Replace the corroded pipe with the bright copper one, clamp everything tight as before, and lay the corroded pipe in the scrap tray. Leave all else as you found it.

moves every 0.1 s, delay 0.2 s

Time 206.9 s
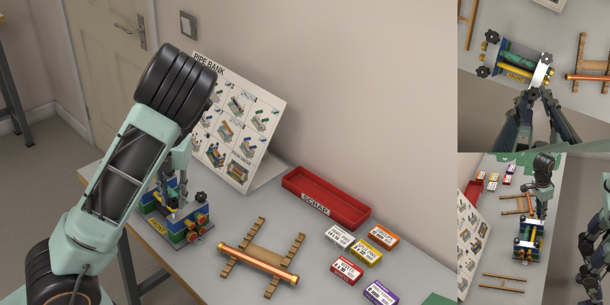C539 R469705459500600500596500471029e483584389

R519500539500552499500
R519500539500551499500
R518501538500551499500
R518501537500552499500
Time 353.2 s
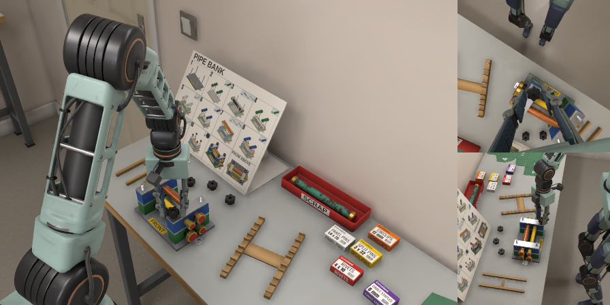C539 R468713457500600500400500490038e459577400

R500500500500443500500
R500501500500444500500
R500500499500443500500
R500500499500443501500
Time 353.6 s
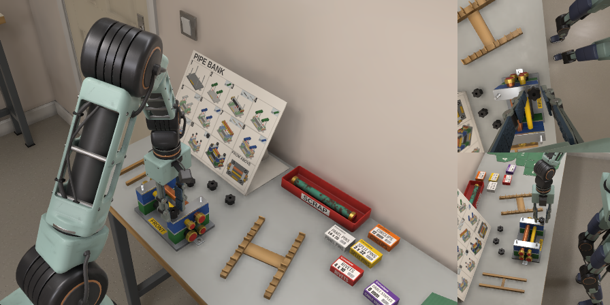C539 R468713457500600500443500418038e465579398

R500500500500443501500
R500500500500443500500
R500500500501444500500
R500500500501444500500
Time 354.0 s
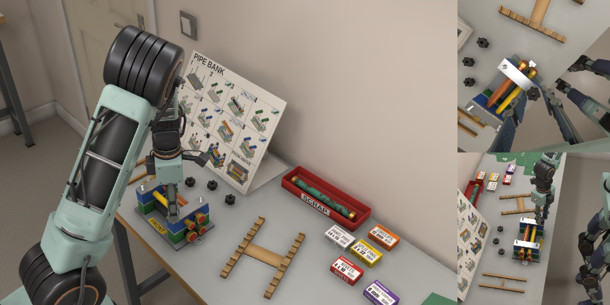C539 R468713457500600500526500404038e473581396

R500500500500442500500
R500501500500443500500
R500500500500448501500
R500500500500467500500
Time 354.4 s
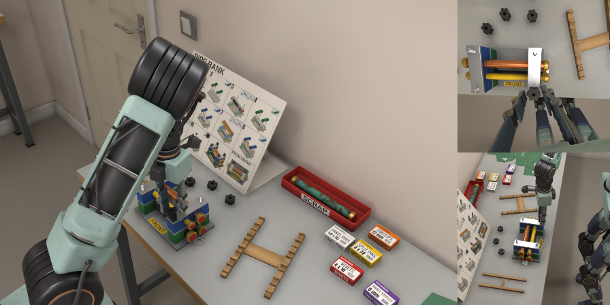C539 R468713457500600500591500458038e481584393

R500500500500489500500
hold
R500500500
R500500500500501500483
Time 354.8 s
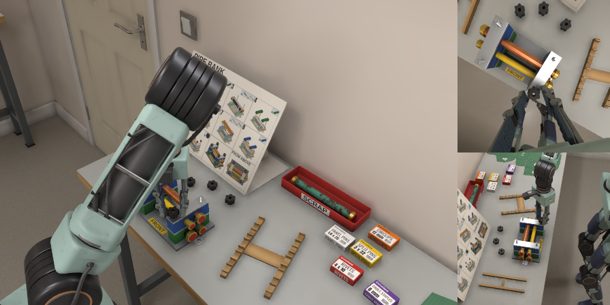C539 R467713457500600500600500497038e487588392

R500500500500502500500
R500500500500507500500
R500500500500527500500
R500501500500547500500
